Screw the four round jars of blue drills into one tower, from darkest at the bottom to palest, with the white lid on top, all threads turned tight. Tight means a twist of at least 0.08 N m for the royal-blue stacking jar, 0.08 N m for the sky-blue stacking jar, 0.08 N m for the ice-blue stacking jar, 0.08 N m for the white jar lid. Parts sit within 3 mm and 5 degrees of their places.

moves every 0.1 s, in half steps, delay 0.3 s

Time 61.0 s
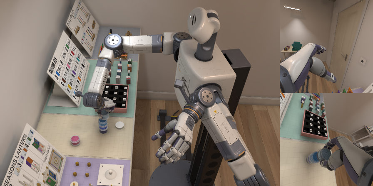C543 R464811536500600500551500586042t515518624i524575626m507575626r490543556l478541551e476735584 L522696397424556466491543590096t515512623i521394624m504394625r487393622l472396602e603730389

R498514500
R500510500
R500512500500506500500
R498512500500542500500
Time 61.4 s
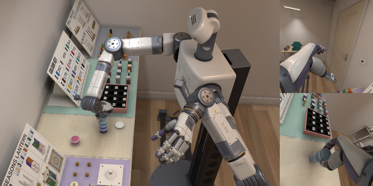C543 R462817536500600500550500586042t515518624i524575626m507575626r490543556l478541551e477738582 L522696397424556466491543590096t515512623i521394624m504394625r487393622l472396602e603730389

R496512500500582500500e505524520
R496512502500604500500e504524530
R496514502500608500500e507522546
R496512502500608500500e509522562
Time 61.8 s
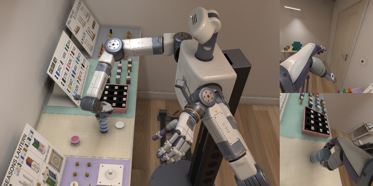C543 R463818536500600500560500580042t515518624i524575626m507575626r490543556l478541551e477740583 L523695397424555466491543590096t515512623i521394624m504394625r487393622l472396602e603730389

R496512502500610500500e512516573
R496514502500608500500e519516583
R496514502498608500500e525514593
R496514502498608500500e531508596
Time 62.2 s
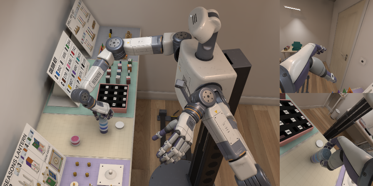C543 R463818536500600501599500516042t514518624i524575626m507575626r490543556l478541551e478744592 L523696397424555466491543590096t515512623i521394624m504394625r487393622l472396602e603730389

R496514502500610500500e535502594
R496514502500608500500e537492588
R496514504500608500500e537482580
R496514504500598500500
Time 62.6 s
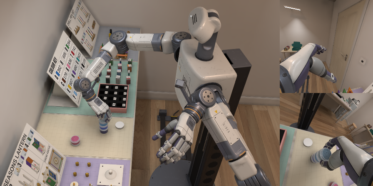C543 R462818536500600500582500442042t515518624i524575626m507575626r490543556l478541551e483745610 L523696398424555466491543590096t515512623i521394624m504394625r487393622l472396602e603730389

R496514504500588500500e518468539
R496514504500576500500e507458522
R498514504500564500500e507476516
R500514504500560498500e515514519
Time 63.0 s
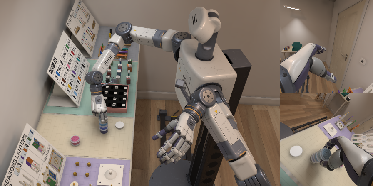C543 R462818536500600501521501402042t516518624i524575626m507575625r490543556l478541551e490741626 L523695398424555466491543590096t515512623i521394624m504394625r487393622l472396602e603730389

R500514504500560498500e521540521
R500514504500564500500
R498514504502572500500
R498514504502584500500
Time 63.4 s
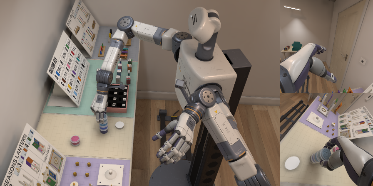C543 R462818536500600500472501404042t516518624i524575626m507575625r490543556l478541551e492737631 L522696397424556466491543590096t515512623i521394624m504394625r487393622l472396602e603730389

R498514502500596500500
R498514502500604500500e487558455
R498512504502606500500
R498512502502574500500
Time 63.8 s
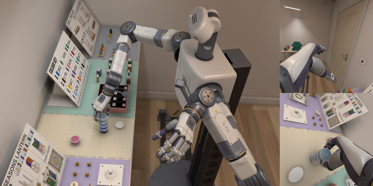C543 R462818537501600500428501430042t515518624i524575626m507575625r490543556l478541551e495747632 L522695397424555466491543590096t515512623i521394624m504394625r487393622l472396602e603730389

R498512502
R498512504502508500500
hold
hold
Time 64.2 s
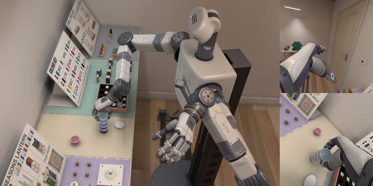C543 R462818536500600500401500490042t515517624i524575626m507574625r490543556l478541551e492757622 L522696397424556466491543590096t515512623i521394624m504394625r487393622l472396602e603730389

R498508502t504531492i498485497m499485496
R496504500t502513498i499494499m500494499
R496502500t500499500i500501500m500501500
Rt500498500i500503500m500503500
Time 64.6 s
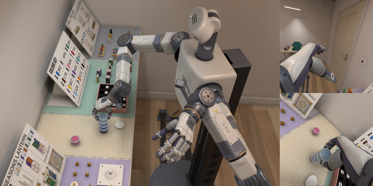C543 R462818537500600500400500493042t515517624i524574626m507574625r490543556l478541551e492758621 L522695398424555466491543590096t515512623i521394624m504394625r487393622l472396602e603730389

Rt500496500i500505500m500505500
R500502500500494500500t500491500i500511500m500511500r500498504l500499503
R500500500500456500500i500508500m500508500
R500498500500418500500t500496500i500504500r500498507l501498506e517454557
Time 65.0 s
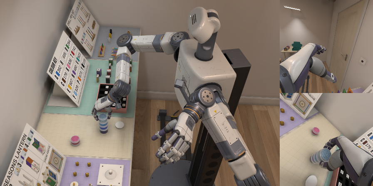C543 R462818537501600500400501493047t515514624i524576626m507576626r490543556l478541551e492758621 L522696398424556466491543590096t515512623i521394624m504394625r487393622l472396602e603730389

R502498502498400500500t500501500r500500504l500499504
R502498502498398498500r500500504l500500502
R500498502498408498500l500500502
R498498498498418500500r500500502e488442505
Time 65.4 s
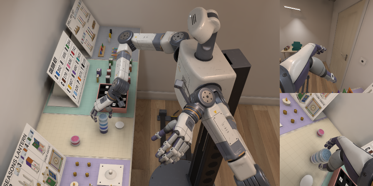C543 R462818536501600501404501473064t515507624i524585626m507585626r490541559l478540553e494753627 L522696397424556466491543590096t515512623i521394624m504394625r487393622l472396602e603730389

R498498498498428500500r500500502
R498498500498438500500l501500501
R498498502498442500500r500499501l501500501
R500500500498440500500
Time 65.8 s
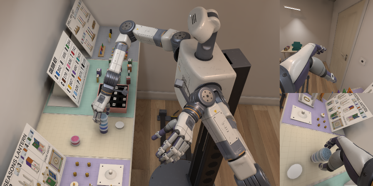C543 R463818537501600501450502413062t515508624i524585626m507585626r490541564l478539558e494742632 L522696398424556466491543590096t515512623i521394624m504394625r487393622l472396602e603730389

R500500500500430500500e495540482
R502500500500418498500
R502500500500406498500
R500498498498398500500
